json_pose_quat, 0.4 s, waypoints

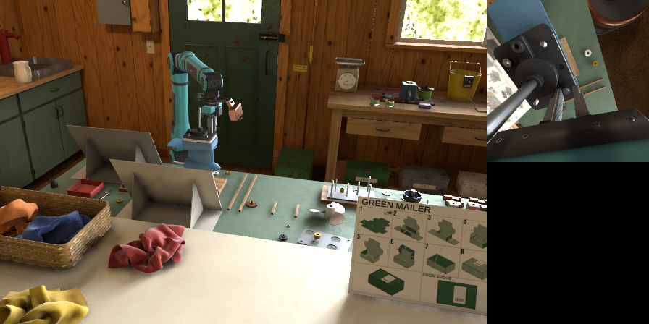R 537 338 282, 0 0 -100, -98 19 0, 20. Base. Camera 2325 879 967, -89 -19 -41, -22 97 2
{"arm": {"position": [0.537, 0.338, 0.282], "rotation": [0.000, -0.635, 0.773, -0.002], "gripper": 0.020}, "base": [0.000, 0.000, 0.000]}

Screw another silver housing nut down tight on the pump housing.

{"arm": {"position": [0.534, 0.337, 0.282], "rotation": [0.001, -0.913, 0.408, -0.002], "gripper": 0.018}}
